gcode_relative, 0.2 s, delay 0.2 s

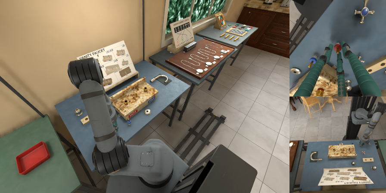R 427 3 43, 1 0 -100, 0 100 0, 34. Base. Camera -3 114 806, 49 -46 -74, -69 -73 0

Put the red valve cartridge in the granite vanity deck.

G91 G1 X0.0 Y0.0 Z0.0 A0.0 B0.0 C0.0 S17.0
